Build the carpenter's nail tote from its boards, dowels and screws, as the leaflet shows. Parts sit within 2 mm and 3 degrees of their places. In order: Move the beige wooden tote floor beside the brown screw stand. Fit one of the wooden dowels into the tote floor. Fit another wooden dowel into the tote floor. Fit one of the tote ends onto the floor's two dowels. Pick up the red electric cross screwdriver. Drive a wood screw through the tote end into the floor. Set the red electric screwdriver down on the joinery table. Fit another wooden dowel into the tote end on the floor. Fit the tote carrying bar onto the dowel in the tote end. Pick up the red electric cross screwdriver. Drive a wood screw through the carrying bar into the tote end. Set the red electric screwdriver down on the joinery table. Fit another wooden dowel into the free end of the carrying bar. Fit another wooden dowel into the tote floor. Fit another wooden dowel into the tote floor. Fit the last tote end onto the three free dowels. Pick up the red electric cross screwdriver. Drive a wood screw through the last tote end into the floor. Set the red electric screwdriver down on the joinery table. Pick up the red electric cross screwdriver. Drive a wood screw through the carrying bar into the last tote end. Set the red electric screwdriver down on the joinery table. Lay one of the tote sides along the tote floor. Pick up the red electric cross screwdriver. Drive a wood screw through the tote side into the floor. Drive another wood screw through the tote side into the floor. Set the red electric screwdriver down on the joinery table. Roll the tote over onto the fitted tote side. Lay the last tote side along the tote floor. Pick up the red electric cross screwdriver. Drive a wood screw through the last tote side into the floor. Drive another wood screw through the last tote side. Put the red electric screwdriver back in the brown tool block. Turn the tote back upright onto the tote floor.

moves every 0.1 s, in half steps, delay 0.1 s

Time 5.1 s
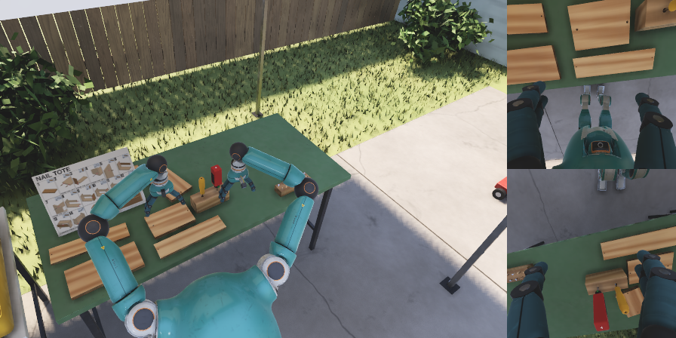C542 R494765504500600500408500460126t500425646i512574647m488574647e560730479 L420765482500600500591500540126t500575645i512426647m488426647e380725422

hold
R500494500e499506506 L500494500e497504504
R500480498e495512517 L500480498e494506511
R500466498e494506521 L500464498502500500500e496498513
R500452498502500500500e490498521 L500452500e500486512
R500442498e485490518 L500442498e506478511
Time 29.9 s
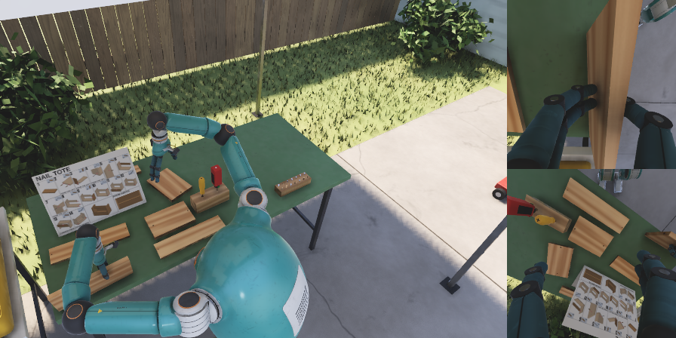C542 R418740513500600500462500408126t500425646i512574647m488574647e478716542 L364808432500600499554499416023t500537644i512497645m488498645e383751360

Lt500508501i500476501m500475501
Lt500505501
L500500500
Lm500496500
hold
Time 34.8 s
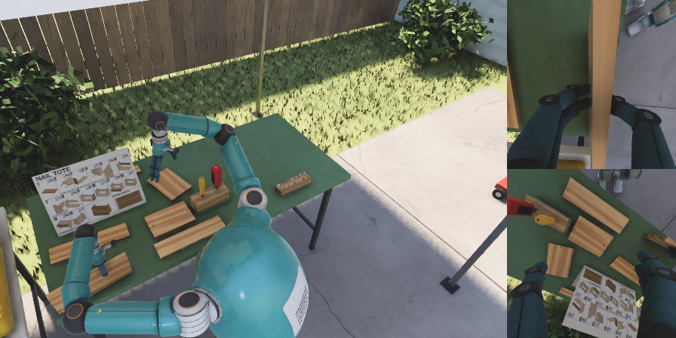C542 R418740513500600500462500408126t500425646i512574647m488574647e478716542 L363808433500600500560499420013t500523644i512492647m488493646e383751362

Lt500503500i500498500m500498500
Lt500503500i500497499m500497499
Lt500508500i500488499m500488499
Lt500509501i500484500m500483500
Lt500505501i500486500
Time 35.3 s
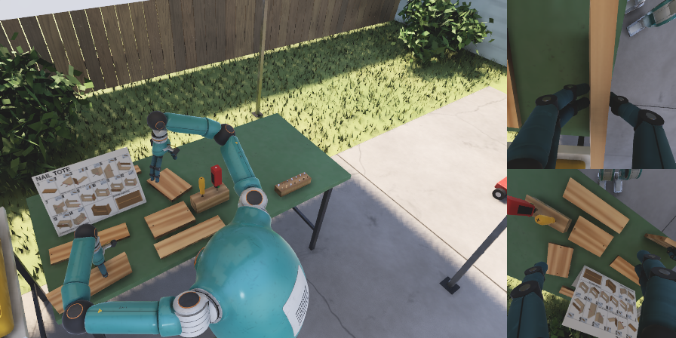C542 R418740513500600500462500408126t500425646i512574647m488574647e478716542 L363808433500600499560499420027t500529645i512485647m488486646e383751362

Lt500500501i500492500
Lt500496500
Lt500495500
Lt500496500
hold
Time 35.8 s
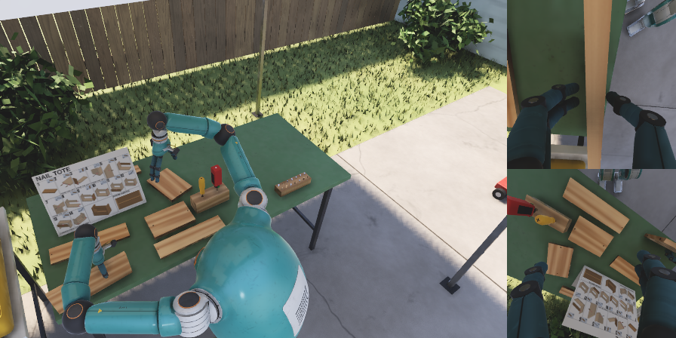C542 R418740513500600500462500408126t500425646i512574647m488574647e478716542 L363808433500600499560499420038t500529645i512474647m488474647e383751362

hold
hold
hold
hold
hold
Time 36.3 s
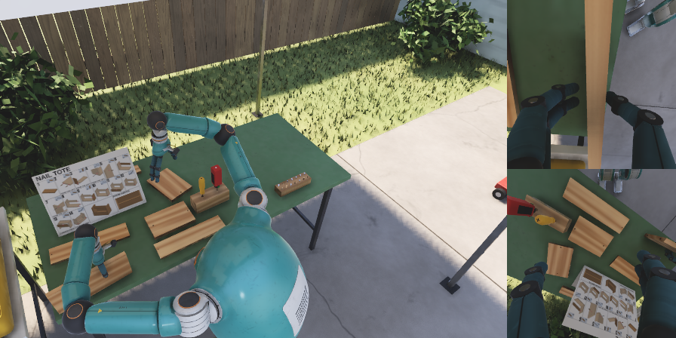C542 R418740513500600500462500408126t500425646i512574647m488574647e478716542 L363808433501600499560499420036t500527646i512474647m488474647e383751362

hold
L488500490
L475502478
L469502470
L468500472
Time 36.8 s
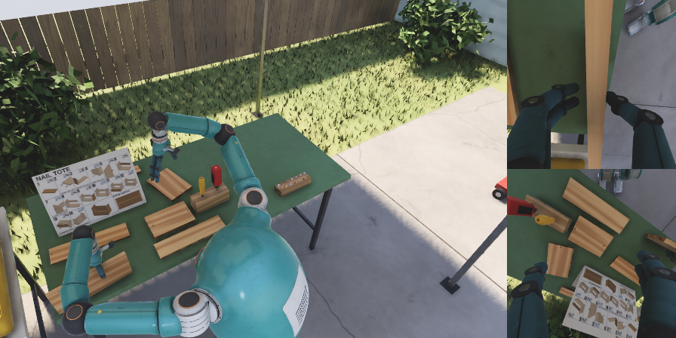C542 R418740513500600500462500408126t500425646i512574647m488574647e478716542 L359808430501600499560499420036t500527646i512474647m488474647e383751359

L468498474
L473500477
L484500485
hold
hold
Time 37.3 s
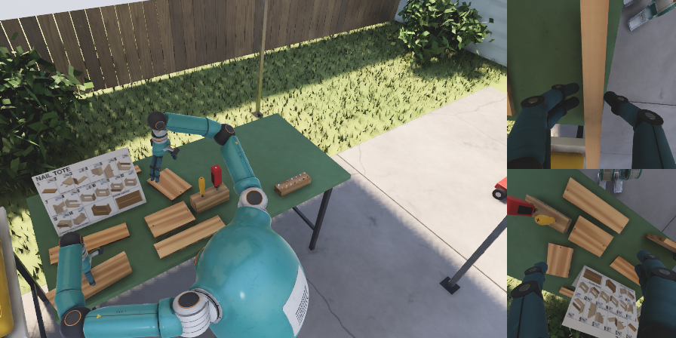C542 R418740513500600500462500408126t500425646i512574647m488574647e478716542 L353808424501600499560499420036t500527646i512474647m488474647e384751356

hold
hold
L500500500500494500500t500495500i500505500m500505500
L500500500500490500500
Lt500495500i500505500m500505500
L500500502500498500500t500495500i500505500m500505500
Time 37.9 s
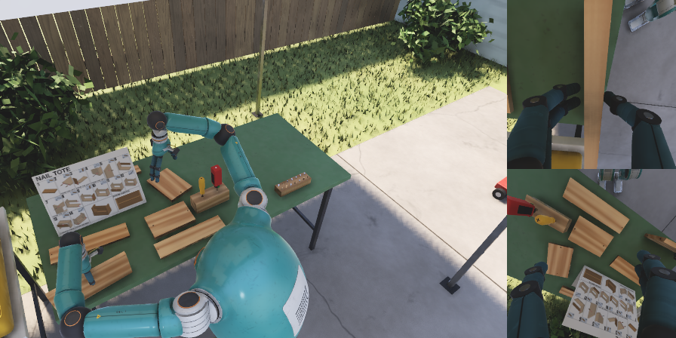C542 R418740513500600500462500408126t500425646i512574647m488574647e478716542 L353808424501600499563499423028t500523646i512478647m488478647e384751357

Lt500495500i500505500m500505500
Lt500495500i500505500m500505500
Lt500495500i500505500m500505500
Lt500495500i500505500m500505500
Lt500499500i500505500m500505500
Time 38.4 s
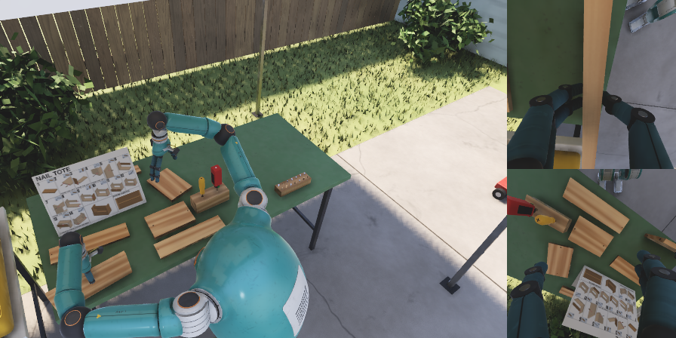C542 R418740513500600500462500408126t500425646i512574647m488574647e478716542 L353808424501600499563499423015t500517646i512484647m488484647e384751357

Lt500492497i500506498m500506498
Lt500476488i500517492m500517492
Lt500463477i500527486m500526486
Lt500461474i500529484m500529484
Lt500462474i500530483m500530483
hold
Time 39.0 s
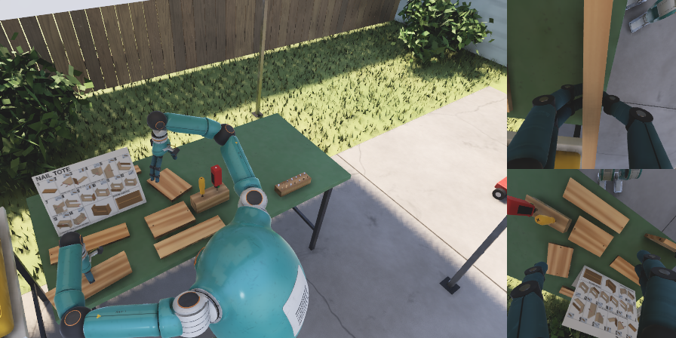C542 R418740513500600500462500408126t500425646i512574647m488574647e478716542 L353808424501600499563499423011t500515645i512486646m488486646e384751357

L500496500t500463475
L500482500
L502466498
L511456494e502472490
L526456488
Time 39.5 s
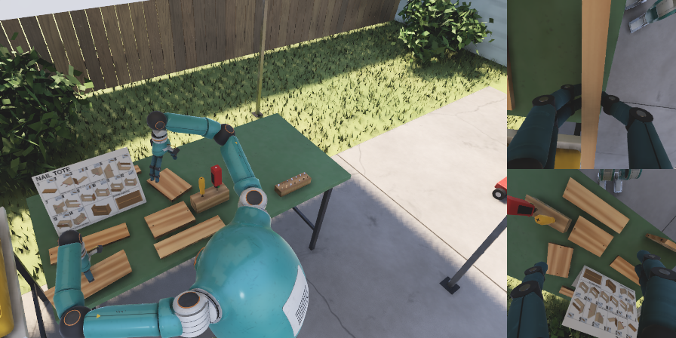C542 R418740513500600500462500408126t500425646i512574647m488574647e478716542 L353804424500600500563499423011t500514645i512486646m488486646e384748356

L552460479
L576466468
L590466461
L594464459
L594466459e515476450
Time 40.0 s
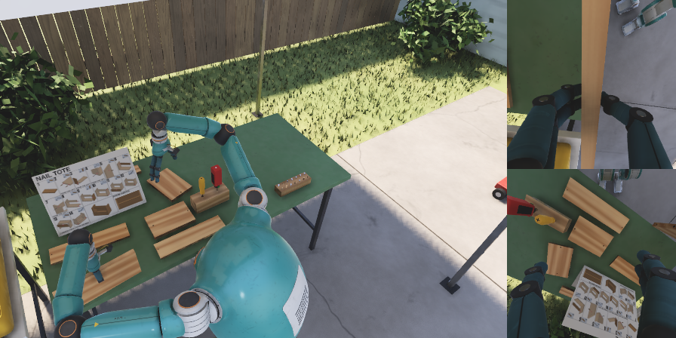C542 R418740513500600500462500408126t500425646i512574647m488574647e478716542 L371794417500600500563500423011t500514645i512486646m488486646e387743343

L588470462e515472458
L568476469
L546480479
L524490490
hold
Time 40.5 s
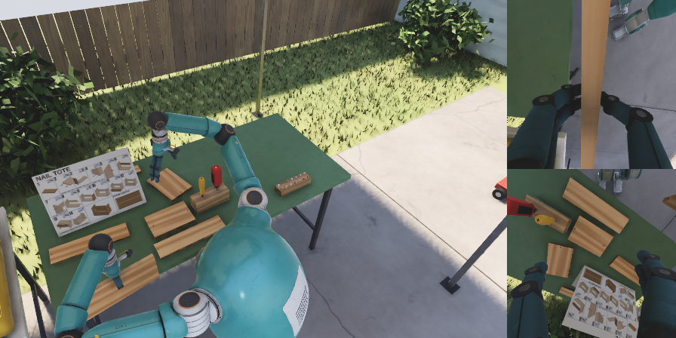C542 R418739513500600500462500408126t500425646i512574647m488574647e478716542 L389788409500600500563500423011t500514645i512486646m488486646e390738335

hold
hold
hold
B500499500
B499498499
B499496498
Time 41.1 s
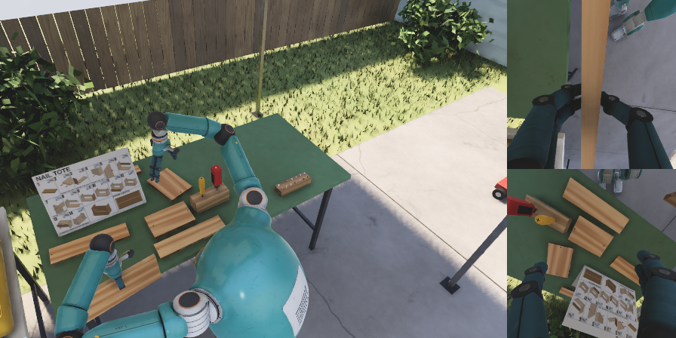C542 R418740513500600500462500408126t500425646i512574647m488574647e478716542 L390788409501600500563499423011t500514645i512486646m488486646e390738335

B498494498
B498493498
B497492497
B497490496
B496488496
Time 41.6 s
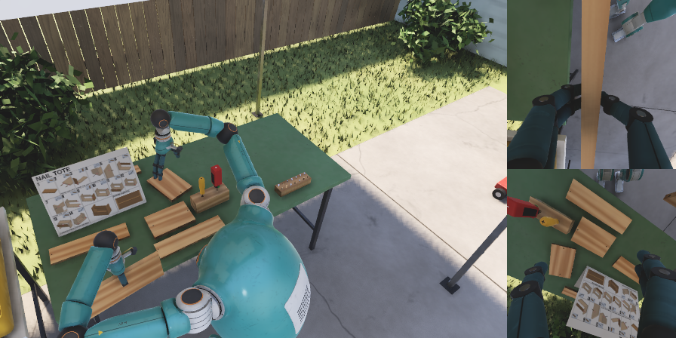C542 R421740517500600500461500408126t500425646i512574647m488574647e482716546 L392788413501600500563499422011t500514645i512486646m488486646e392738340

B496487495
B495485495
B495484494
B494482494
B494481493
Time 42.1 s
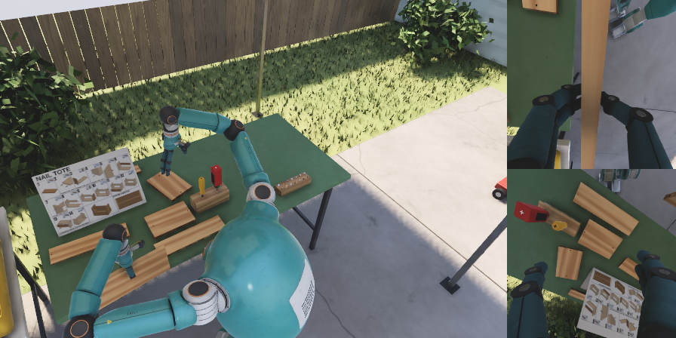C542 R429740525500600500459500409126t500425646i512574647m488574647e491716553 L398788421501600500561499421011t500514645i512486646m488486646e396738349

B494479492
B493478492
B492477492
L502496500 B492476491
B492474490
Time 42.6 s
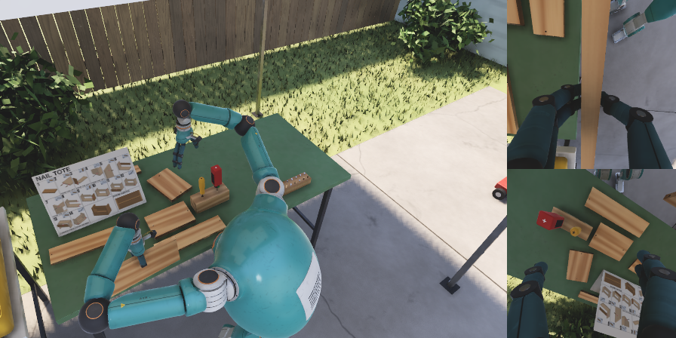C542 R440740536500600500456500410126t500425646i512574647m488574647e503716563 L406788434501600500559499419011t500514645i512486646m488486646e402738362

B491473490
B491472490
B491471490
B490469489
B490468488
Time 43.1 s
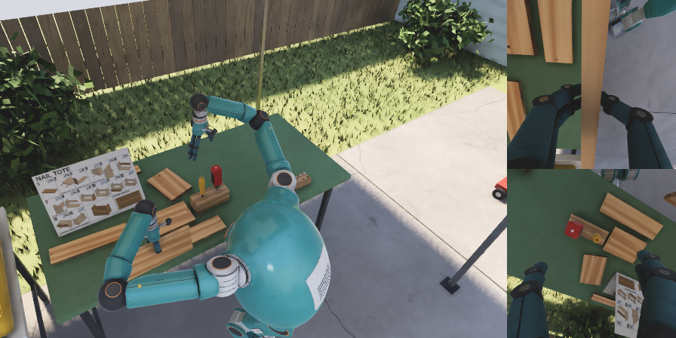C542 R455740551500600500453500412126t500425646i512574647m488574647e520716575 L417787450501600500556499417011t500514645i512486646m488486646e411738378

B489468488
Lt500464476i500531482 B489467488
B489465488
B489465487
B488464487
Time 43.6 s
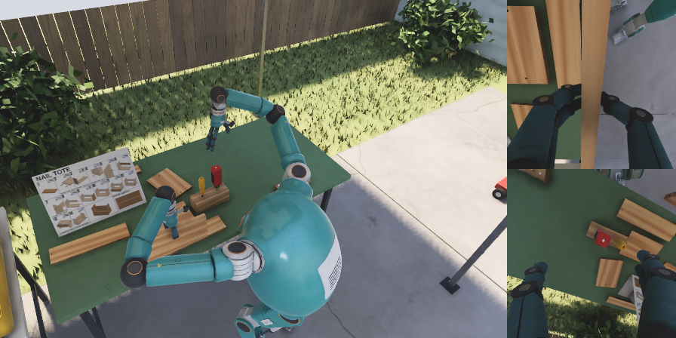C542 R474740567500600500449500414126t500425646i512574647m488574647e540716588 L432787468501600500552499414011t500514645i512486646m488486646e422738397

B488463486
B488462486
B487462486
B487462486
B487461486
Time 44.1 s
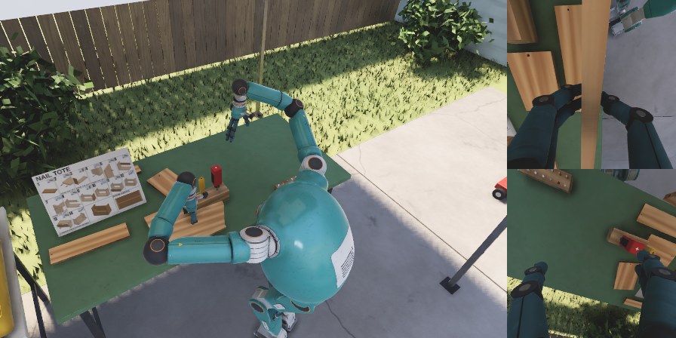C542 R497740585500600500444500417126t500425646i512574647m488574647e564716602 L449788488501600499547499412011t500514645i512486646m488486646e436738417

B487460486
B487460485
B487460485
B487459485
B487459485
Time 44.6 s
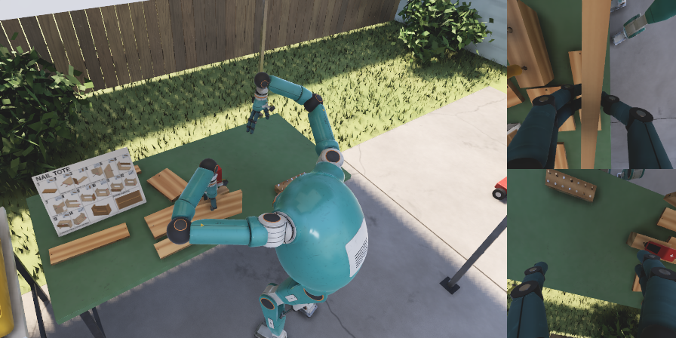C542 R521740602500600500440500420126t500425646i512574647m488574647e589716616 L468787508501600499542499409011t500514645i512486646m488486646e451738438

B487459485
B486459485
B486459485
B486459485
B487459485
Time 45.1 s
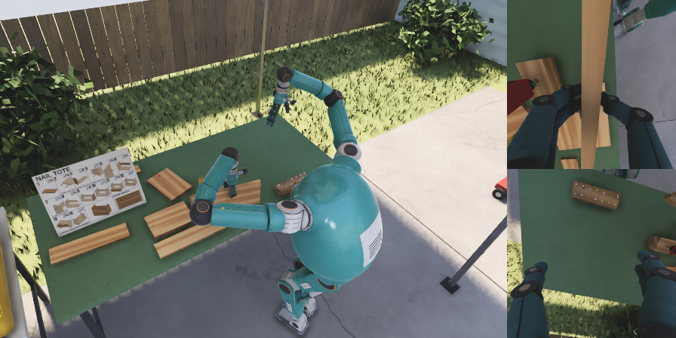C542 R548740618500600500435500424126t500425646i512574647m488574647e617716628 L489787527500600499537499407011t500514645i512486646m488486646e469738459

B487459485
B487459485
B487459486
B487460486
B487461486
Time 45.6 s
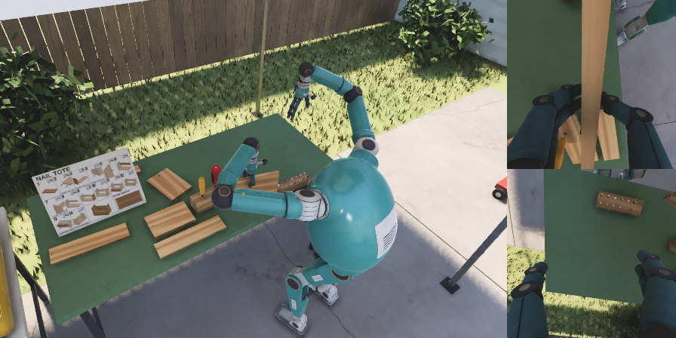C542 R575740633500600500431500427126t500425646i512574647m488574647e644716639 L511787545500600499532499405011t500514645i512486646m488486646e487738478

B487461485
B487461486
B487462486
B488462486
Lt500464477m500531482 B488463486
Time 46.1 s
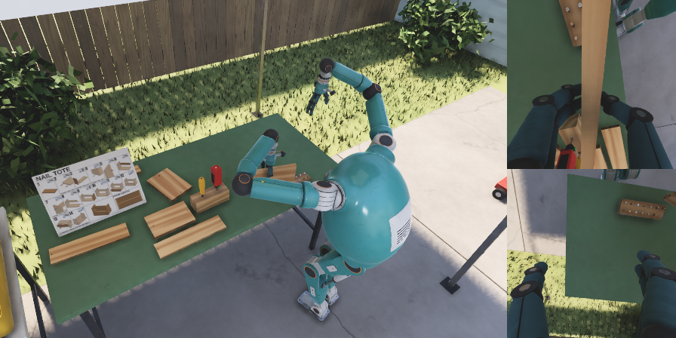C542 R601740645500600500427500431126t500425646i512574647m488574647e670716648 L533787561500600499527499404011t500514645i512486646m488486646e505738496

B488464487
B489465488
B489466488
B489466488
B489467488
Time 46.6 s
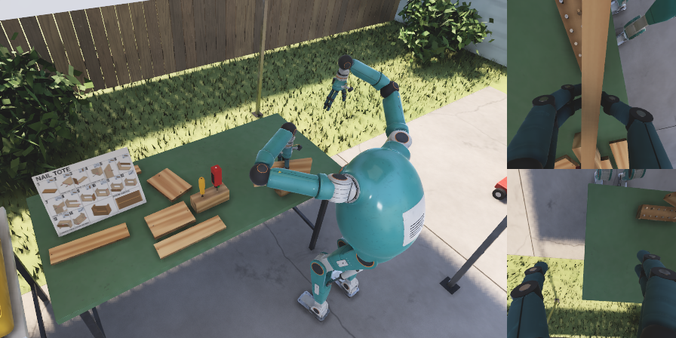C542 R626740655500600500424500435126t500425646i512574647m488574647e695716654 L554787575500600499522499402011t500515645i512486646m488486646e522738510

B490468488
B490470488
B491471489
B491472490
B491473491
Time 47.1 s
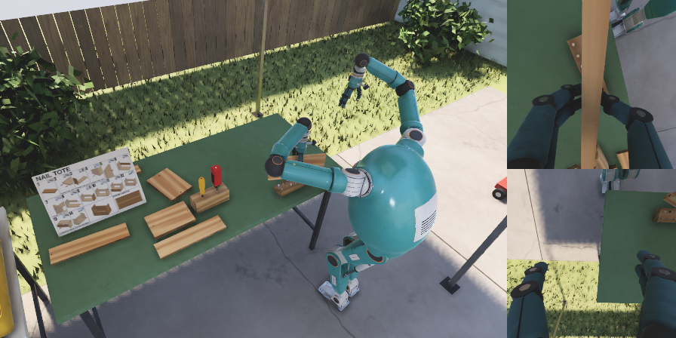C542 R648740663500600500421500438126t500425646i512574647m488574647e716716659 L572787586500600499518499402011t500515645i512486646m488486646e537738523

B491474491
B492475491
B493476491
B493478492
B493480492
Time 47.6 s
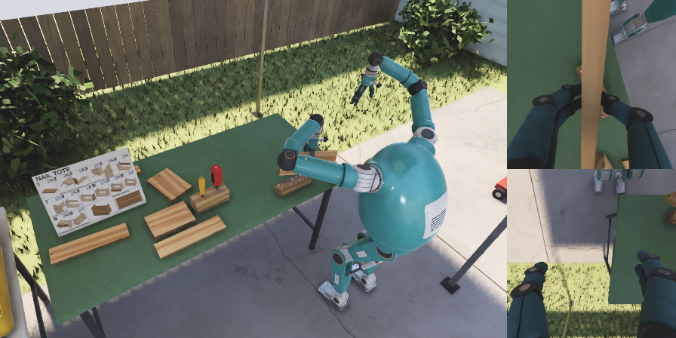C542 R666740669500600500419500441126t500425646i512574647m488574647e733716662 L588787594500600499514499401011t500515645i512486646m488486646e550738532

B494481493
B495482494
B495483494
B495485494
B495487495
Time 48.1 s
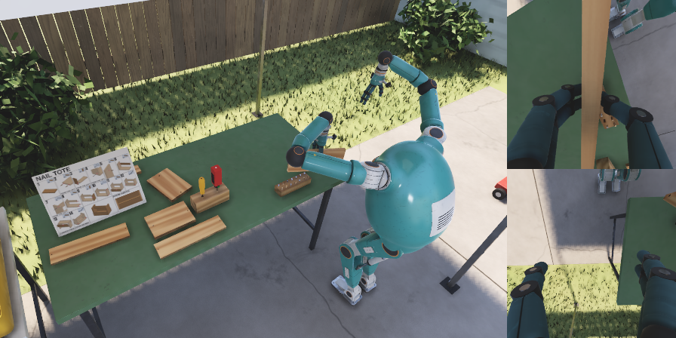C542 R679740673500600500418500443126t500425646i512574647m488574647e746716664 L599787600500600499512499401011t500515645i512486646m488486646e560738538

B496488496
B497490496
B498491497
B498493498
B498494498
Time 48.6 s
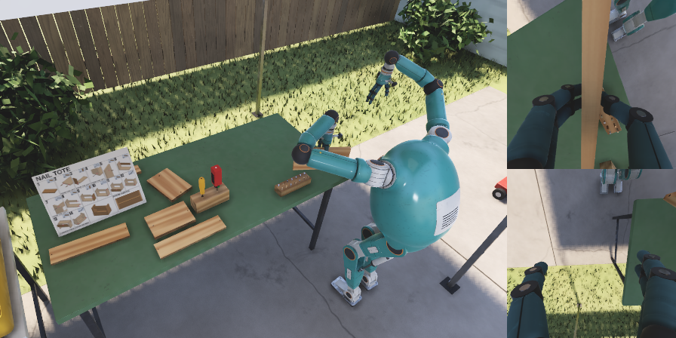C542 R686740675500600500417500444126t500425646i512574647m488574647e753716665 L605787603500600499510499401011t500515645i512486646m488486646e565738542

B498496498
hold
B500499500
B500498503
B500496507
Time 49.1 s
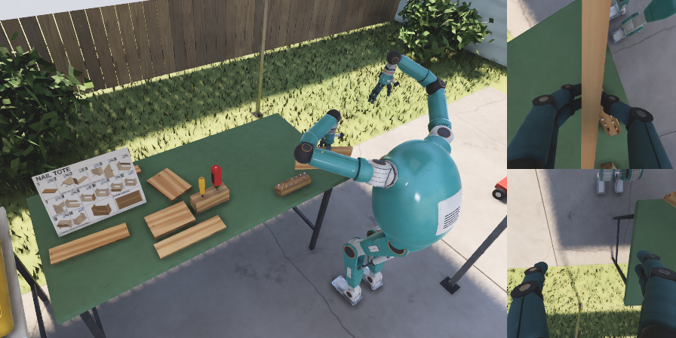C542 R688740675500600500417500444126t500425646i512574647m488574647e754716666 L607787604500600499510499401011t500515645i512486646m488486646e566738542

B500493512
B500490516
B500488521
B501486525
B501483530
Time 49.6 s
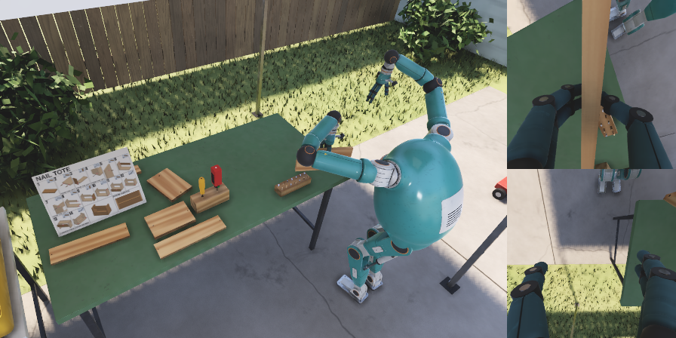C542 R684740676500600500420500440126t500425646i512574647m488574647e750716672 L608787601500600499516499401011t500515645i512486646m488486646e571738536

B501480534
B500478538
B500476541
B501474545
B502472549
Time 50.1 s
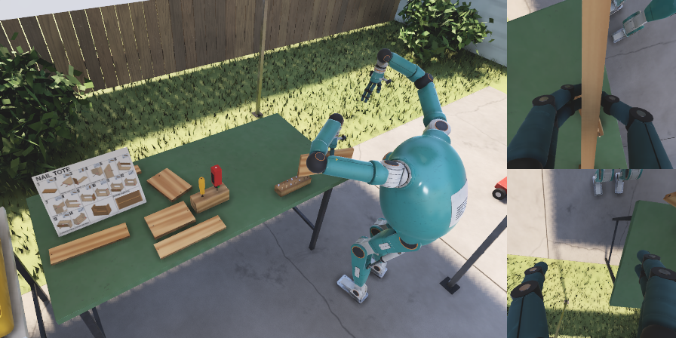C542 R675739679500600500430500429126t500425646i512574647m488574647e740716685 L610787593500600500529499404011t500515645i512486646m488486646e583738524

B502470552
B502468555
B501466558
B502465561
B502464563
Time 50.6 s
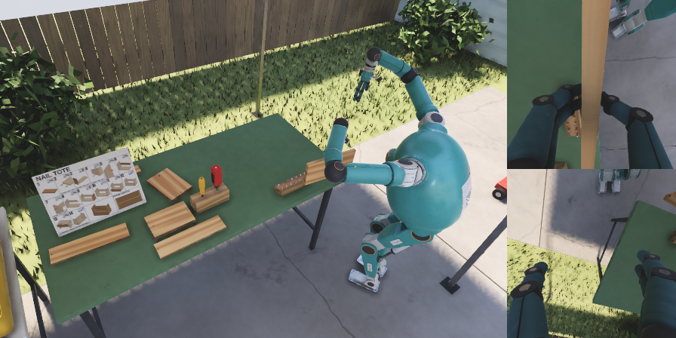C542 R661740682500600500446500416126t500425646i512574647m488574647e723716701 L615787584501600500548499413011t500515645i512486646m488486646e604738510

B502463564
B502462566
B503461567
B503461569
B503460569
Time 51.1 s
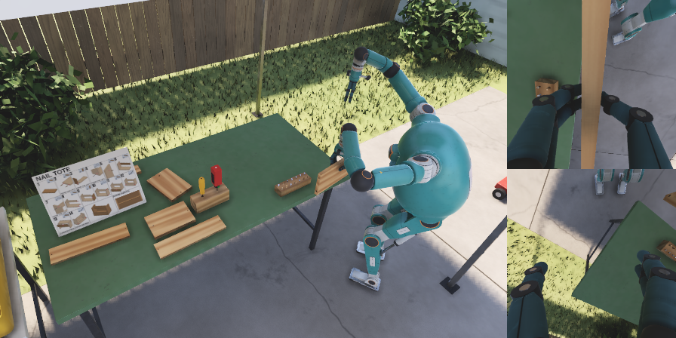C542 R644739680500600500468500405126t500425646i512574647m488574647e699716714 L623787574500600500568500427011t500515645i512486646m488486646e631738500

B502460570
B502460570
B502460569
B503460568
B503461568
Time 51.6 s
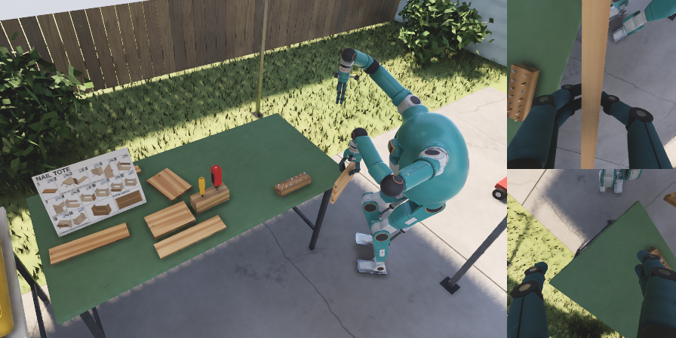C542 R627739674500600500494500400126t500425646i512574647m488574647e671716722 L634787567501600500585500447011t500515645i512486646m488486646e661738497

B503462567
B502463565
B502464563
Lt500465478i500532481m500532481 B502465561
B502466559
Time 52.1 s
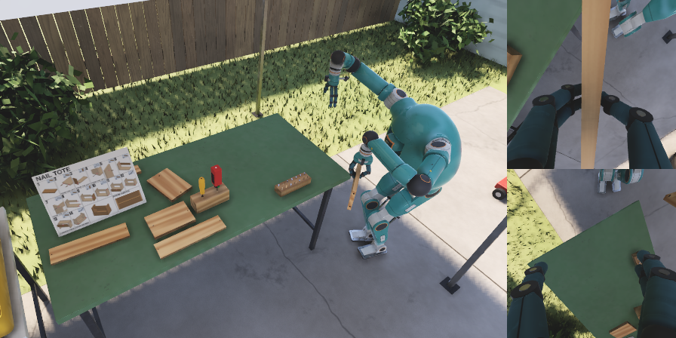C542 R613739665500600500518500402126t500425646i512574647m488574647e644716721 L646787562501600500595499470011t500515645i512486646m488487646e689738501

B501467557
B501469554
B501471550
B502473546
B501475543
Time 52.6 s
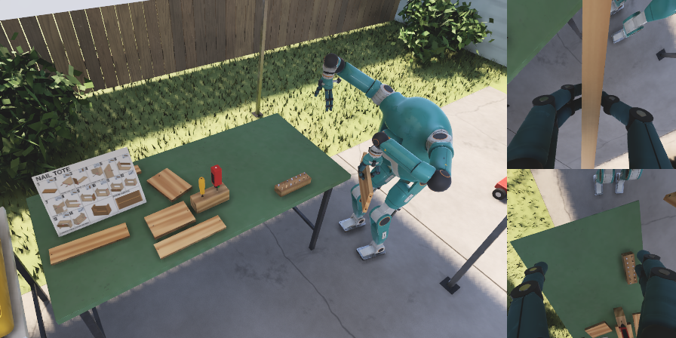C542 R603740655500600500538500407126t500425646i512574647m488574647e623716717 L657787561501600500599499490011t500515645i512487646m488487646e710738509

B501477540
B501480536
B501482531
B500485527
B500487523
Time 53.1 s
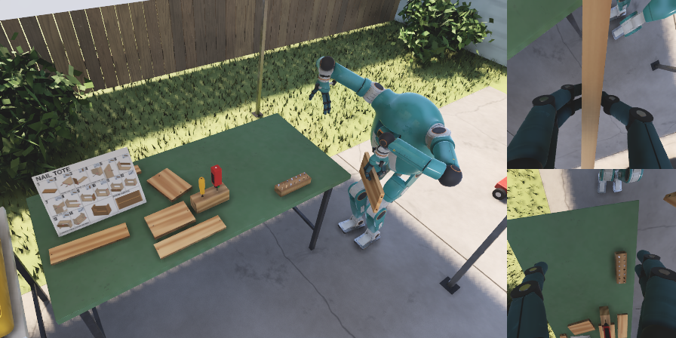C542 R597740647500600500550500414126t500425646i512574647m488574647e610716711 L663787561501600500600499504011t500515645i512487646m488487646e723738517

B500489518
B500492513
B500495509
hold
B500498501
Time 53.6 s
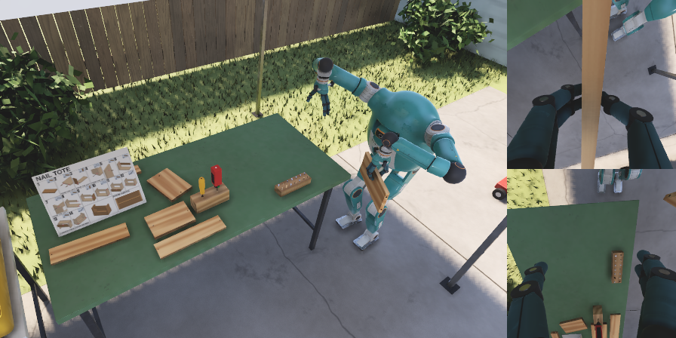C542 R596740643500600500555500416126t500425646i512574647m488574647e606716709 L666787562501600500600499509011t500515645i512487646m488487646e727738520

B501496500
B503493500
B505489500
B506485500
B506482500
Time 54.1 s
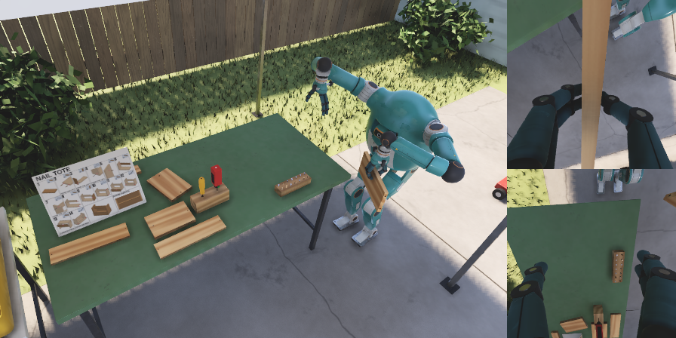C542 R593740645500600500555500416126t500425646i512574647m488574647e602716712 L663787563501600500600499509011t500515645i512487646m488487646e723738523

B507479500
B509476500
B510473500
B511471499
B512469499
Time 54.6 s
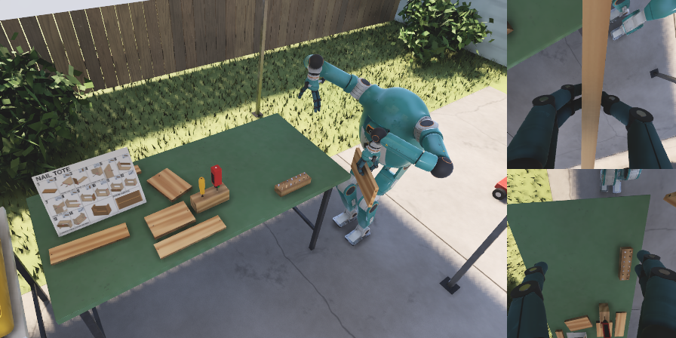C542 R582740653500600500555500416126t500425646i512574647m488574647e590716720 L652788572501600500600499509011t500515645i512487646m488487646e712738531

B513467500
B513465500
B513463500
B514462500
B515462500
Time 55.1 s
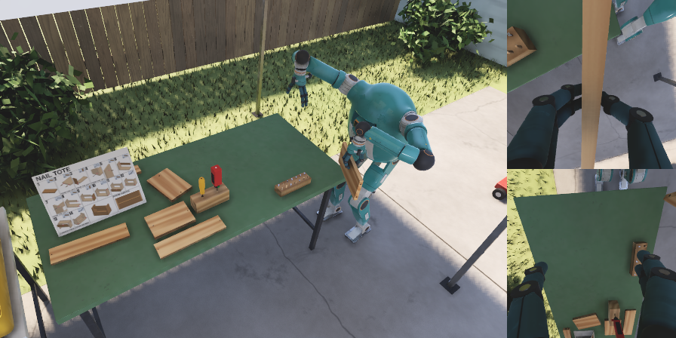C542 R566740665500600500555500416126t500425646i512574647m488574647e574716733 L636787584501600500600499509011t500515645i512487646m488487646e695738543

B515461499
B515461499
B514461500
B514461500
B514462500
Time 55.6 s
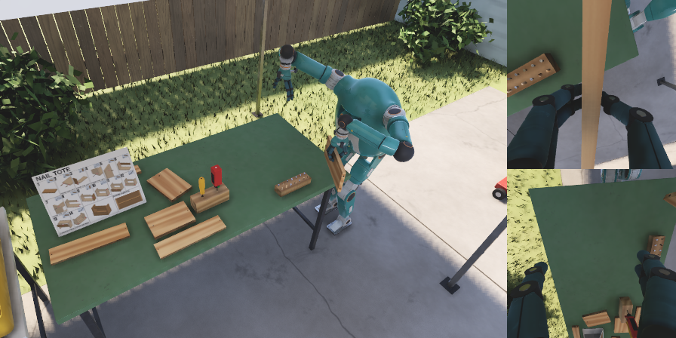C542 R547740679500600500555500416126t500425646i512574647m488574647e555716746 L618787597501600500600499509011t500515645i512487646m488487646e676738557

B514464499
B513465499
B513466500
B512468500
B511471500
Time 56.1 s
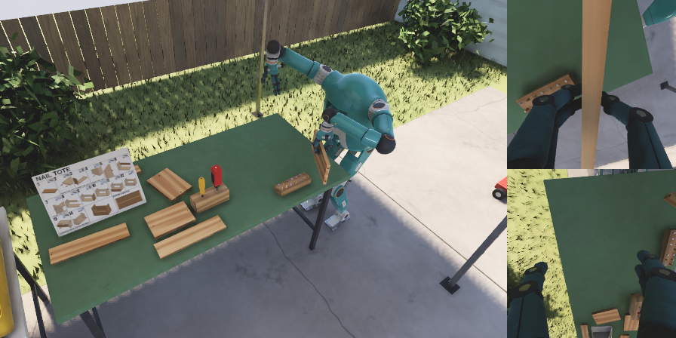C542 R531740692500600500555500416126t500425646i512574647m488574647e539716758 L601787609501600500600499509011t500515645i512487646m488487646e660738569

B510474500
B509476500
B508479499
B507482499
B505485500
